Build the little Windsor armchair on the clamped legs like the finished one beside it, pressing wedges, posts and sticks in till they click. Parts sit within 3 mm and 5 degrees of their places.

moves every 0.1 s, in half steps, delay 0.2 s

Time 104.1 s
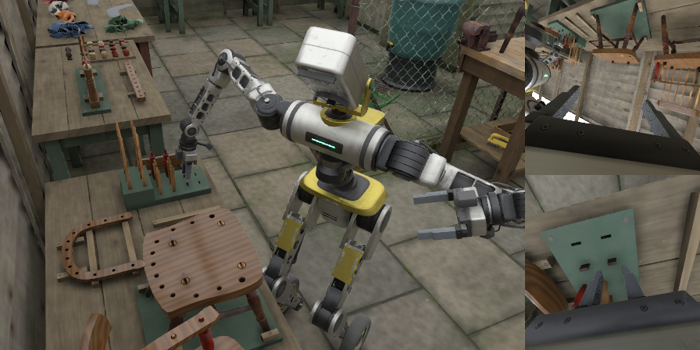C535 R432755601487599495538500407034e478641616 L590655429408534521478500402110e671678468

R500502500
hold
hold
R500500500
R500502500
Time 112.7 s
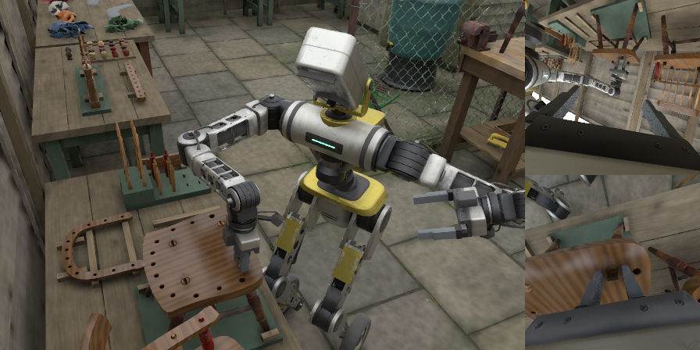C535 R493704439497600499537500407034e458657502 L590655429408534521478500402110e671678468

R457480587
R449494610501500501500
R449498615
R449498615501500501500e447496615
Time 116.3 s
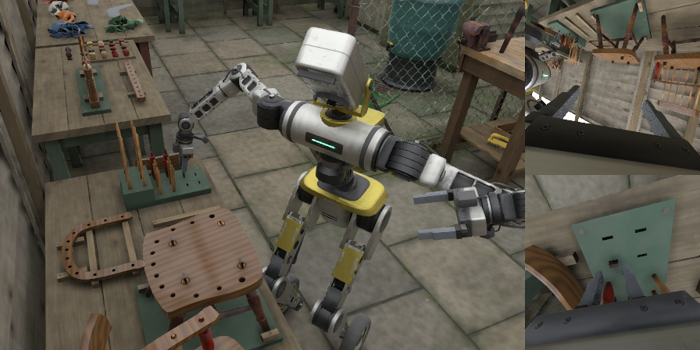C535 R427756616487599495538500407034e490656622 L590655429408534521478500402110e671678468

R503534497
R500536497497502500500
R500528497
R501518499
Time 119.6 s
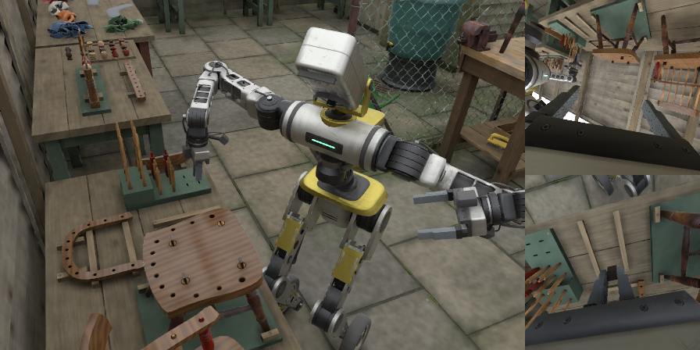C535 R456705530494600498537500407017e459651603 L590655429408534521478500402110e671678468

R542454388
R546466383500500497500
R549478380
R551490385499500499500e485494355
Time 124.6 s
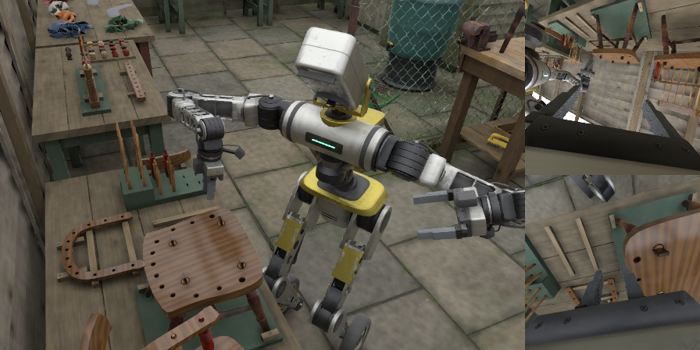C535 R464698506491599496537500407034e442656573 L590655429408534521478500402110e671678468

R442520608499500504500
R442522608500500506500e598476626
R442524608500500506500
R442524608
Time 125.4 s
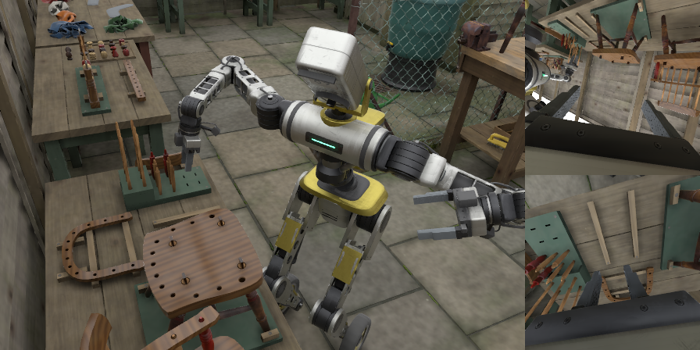C535 R440707554485599493538499407040e485647620 L591655429408534521478500402110e671678468

R445522608499500504500e551506516
R445522608499500504500e537508511
R444524607500500506500e524508507
R444522607500500506500e513512504
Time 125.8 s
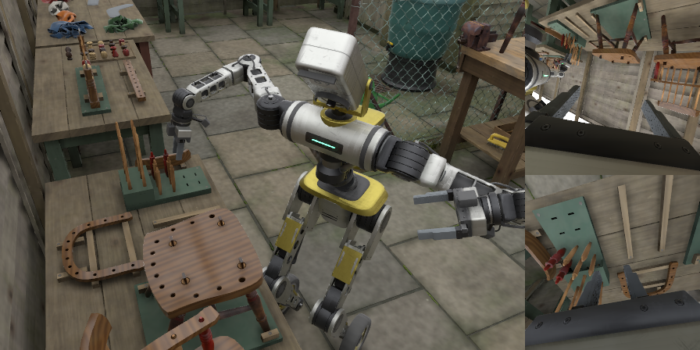C535 R429713578481598492537499407040e497648624 L591655429408534521478500402110e671678468

R444522607499500504500e501516501
R446522604499500504500e490518499
R451522594e486522497
R460526576501500504500
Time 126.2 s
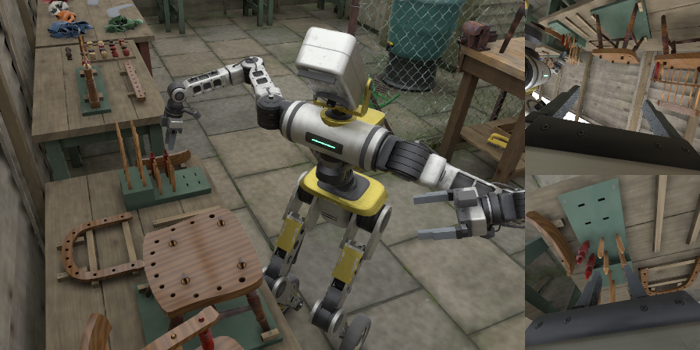C535 R417718602478597490537499407040e498652624 L591655429408534521478500402110e671678468

R471530553500500503500
R482526530
R492522511
R497514503501500501500
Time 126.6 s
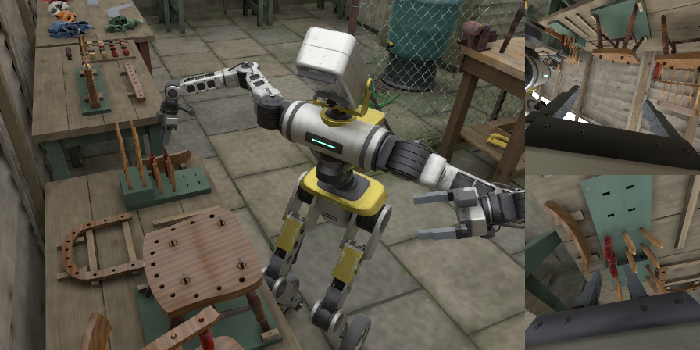C535 R411724615477597490537499407040e494656624 L591655429408534521478500402110e671678468

R499508499
hold
hold
R500504500
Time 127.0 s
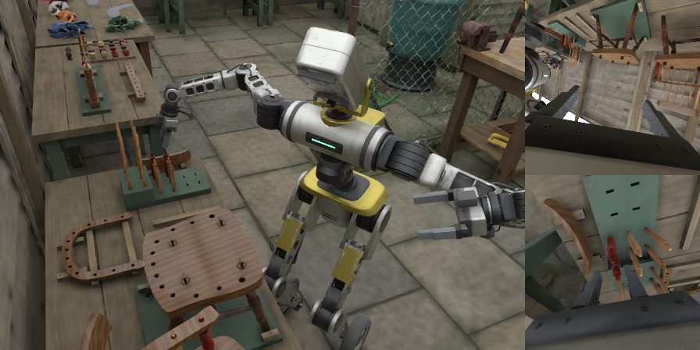C535 R410726615476597491537500407040e493656623 L591655429408534521478500402110e671678468

R501524499
R500544497
R500552497
R501552499
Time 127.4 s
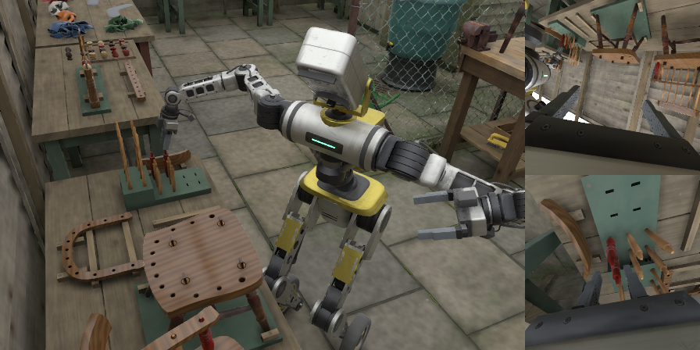C535 R410731615476597490537500407040e493658623 L591655429408534521478500402110e671678468

R500540500499500501500
R500526500
R501514499
R500506500
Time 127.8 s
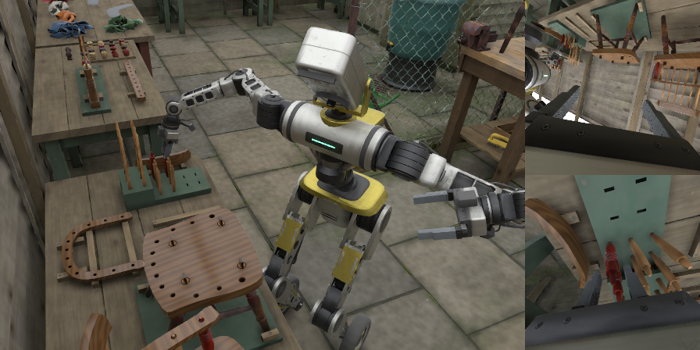C535 R410740615476596490537500407040e491661622 L590655429408534521478500402110e671678468

hold
hold
R500500500499500499460
hold
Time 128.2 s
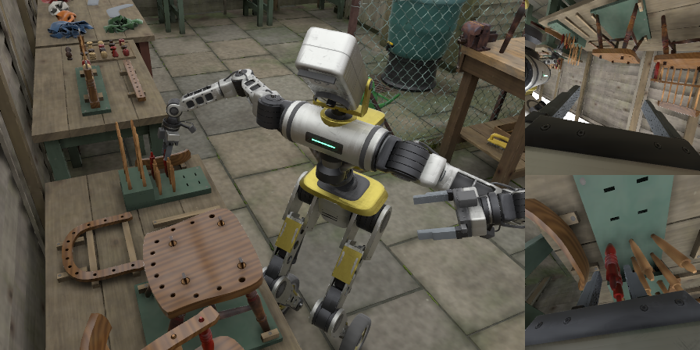C535 R410741615476596490537500407040e491662622 L590655429408534521478500402110e671678468

hold
hold
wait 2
Re503514500
Re508528500
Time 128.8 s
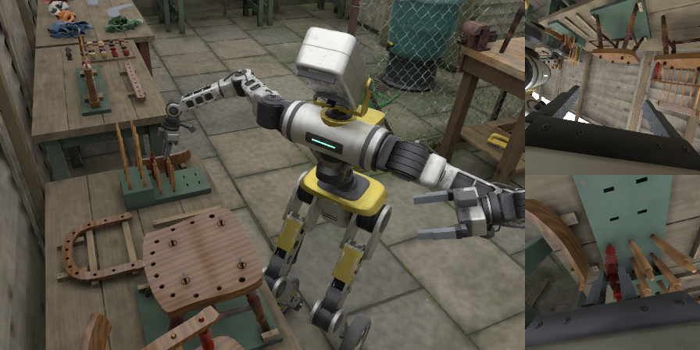C535 R410741615476597489537499407021e491662622 L591655429408534521478500402110e671678468

Re514532500
Re511540497
Re513540496
R500488500e511526497
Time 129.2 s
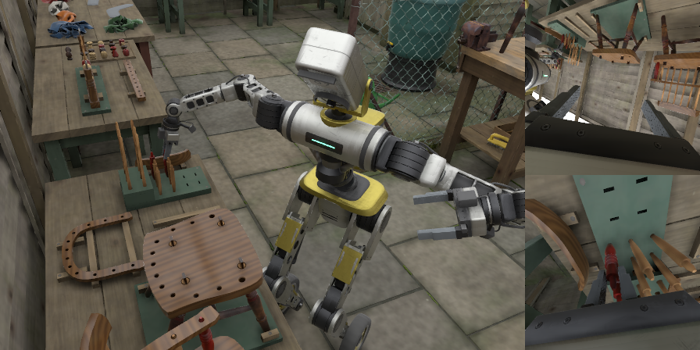C535 R410741615476597489537499407021e493669622 L591655429408534521478500402110e671678468

R500460500e507504501
R501428499
R501398499
R500380500
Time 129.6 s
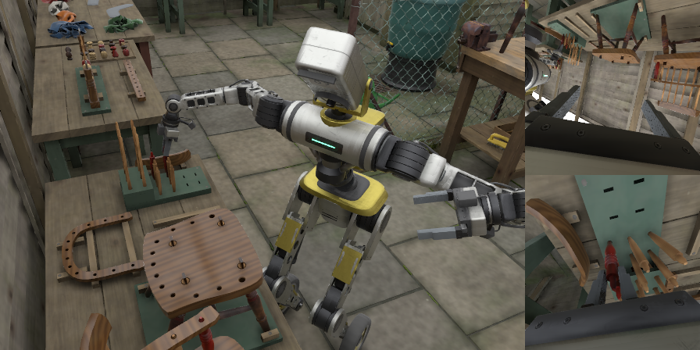C535 R410732615476596489537499407021e495670622 L590655429408534521478500402110e671678468

R499374499e496464504
R503376489501500499500
R512382470
R525400443
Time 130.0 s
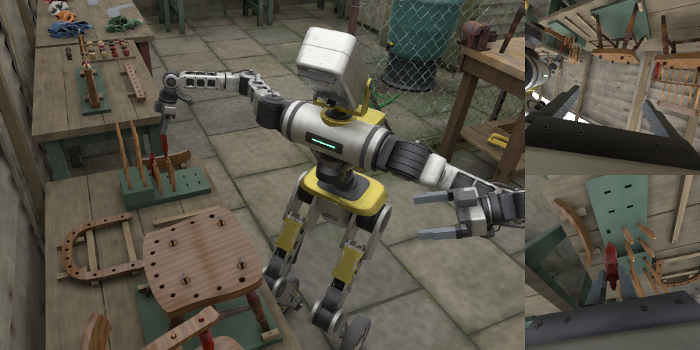C535 R411705614476597490537500407021e495661624 L590655429408534521478500402110e671678468

R537432413501500499500
R546458395500500497500
R552468386499500496500e493494499
R552472383500500497500e479498493
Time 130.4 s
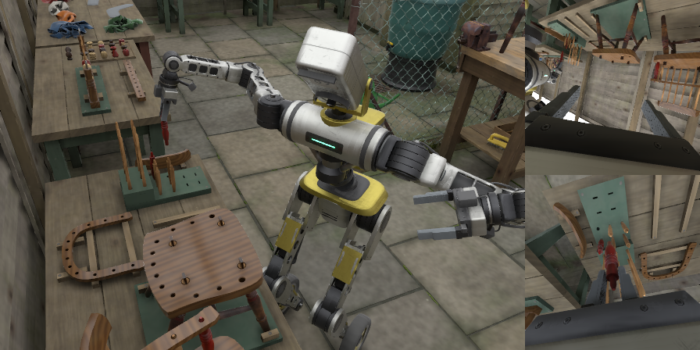C535 R418689597477597492537501407021e496656624 L590655429408534521478500402110e671678468

R553474382501500496500e464494491
R552474383
R552474383499498496500e439492474
R553472382499498496500e419498460
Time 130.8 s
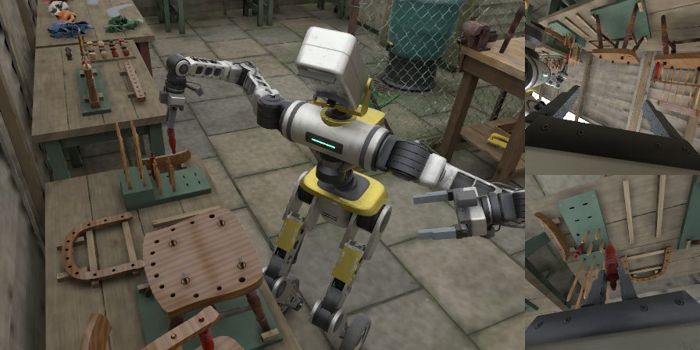C535 R429682571479597493537501407021e489654622 L590655429408534521478500402110e671678468

R552472380500500494500e406494448
R552472383e399492432
R553474382499500496500
R546474395499500496500
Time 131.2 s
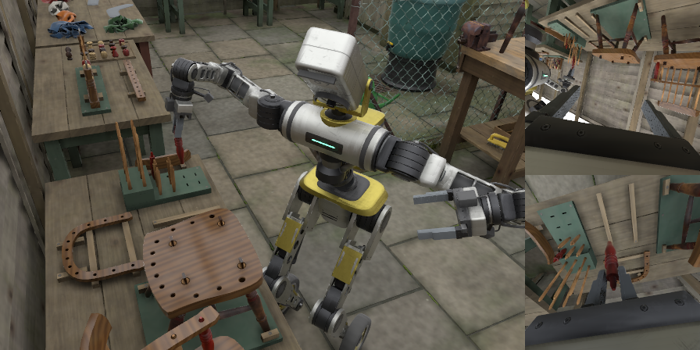C535 R440676546482598494537501407021e469653612 L590655429408534521478500402110e671678468

R537482422
R527486443500500497500
R523488447
R526488442e462486433 Le501500501
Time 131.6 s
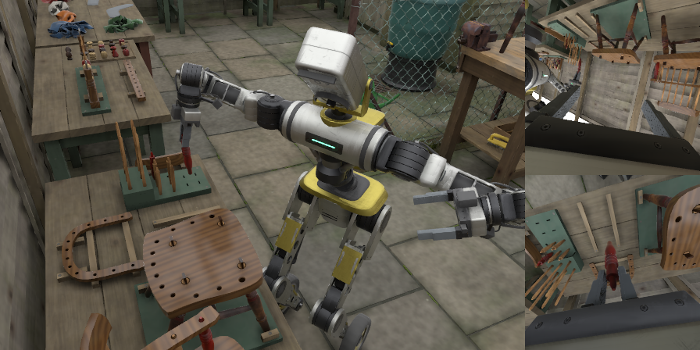C535 R448671527483598493537500407021e452652594 L590655429408534521478500402110e671678468

R536484420501500499500e460470409
R546478395500500497500e460458380
R552482383e473450373
R553488382500498497500e491436383
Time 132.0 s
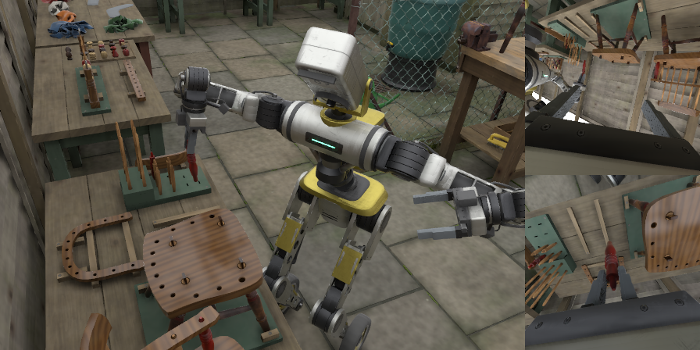C535 R455668509485599494537500407021e443646573 L590655429408534520478500402110e671678468

R553494382e508424394
R552498380e518436392
R551500382497500500500e525458385
R551504382e532474384
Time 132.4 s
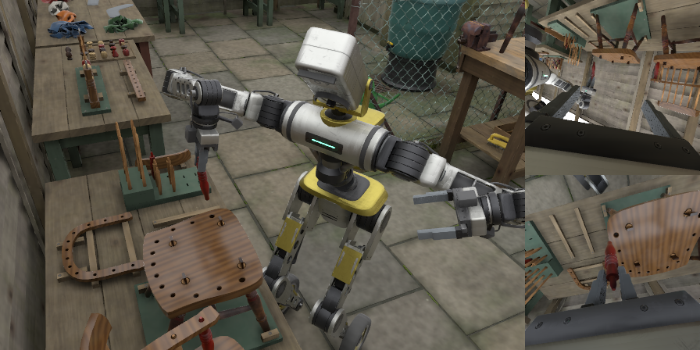C535 R466666483486599495537501407021e443631548 L591655429408534521478500402110e671678468

R552504380e541482383
R552502380e551488387
R552502380e561492392
R551504382e571498396
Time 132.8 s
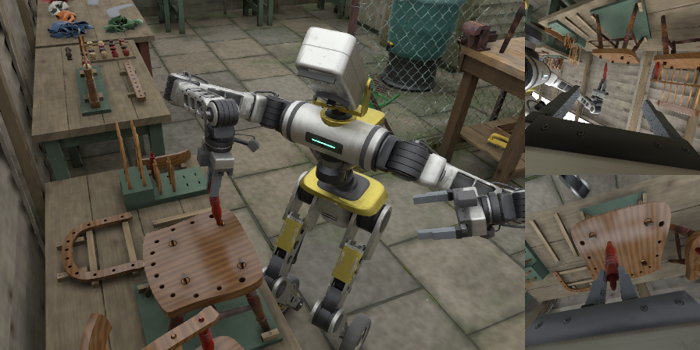C535 R477666457485599495537501407021e451626522 L590655429408534521478500402110e671678468

R548504385e578500405
R544510395
R534524425
R522540454
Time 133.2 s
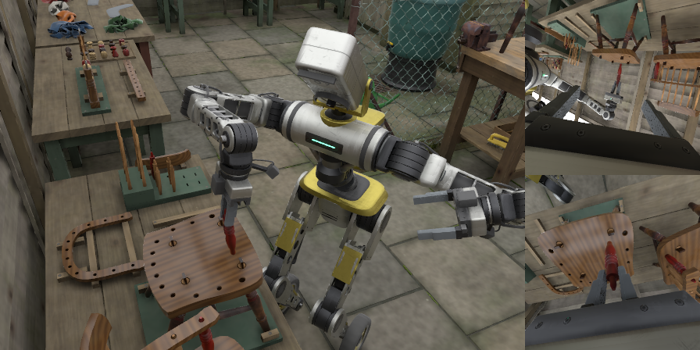C535 R487667432486599495537501407021e468626500 L591655429408534521478500402110e671678468

R510536479
R503524494
R503514500
R500508500
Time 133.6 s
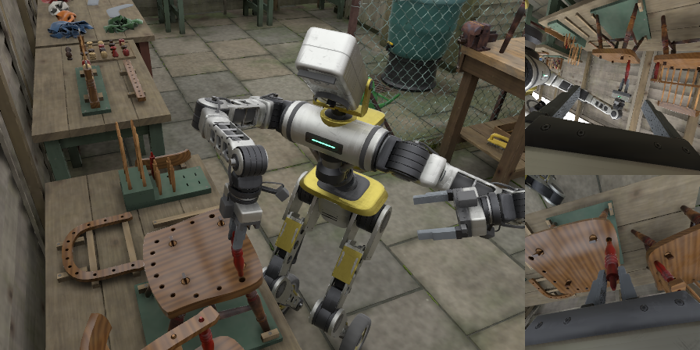C535 R490674425486599494537500407021e471630495 L590655429408534521478500402110e671678468

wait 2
R500500500
hold
R500502500
R501508504
R503516506
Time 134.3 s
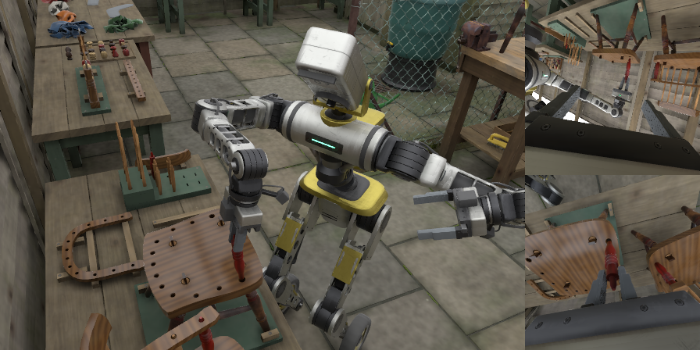C535 R490675425486599494537500407021e471631495 L590655429408534521478500402110e671678468

R501524504
R501528501
R503526500
R504524501
